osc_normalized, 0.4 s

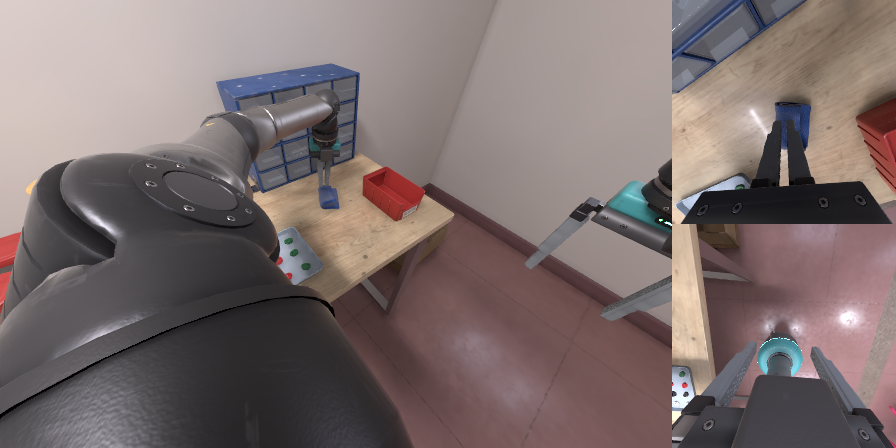R 401 5 989, 0 0 -100, 0 -100 0, 80. L 361 562 843, -3 6 -100, 91 -41 -5, 7. Camera 56 66 1261, 40 56 -72, 82 -58 0

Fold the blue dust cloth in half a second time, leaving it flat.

[-0.001, 0.003, 0.000, 0.000, 0.000, 0.000, -1.00, -0.048, 0.020, 0.008, -0.017, -0.031, -0.003, 0.79]
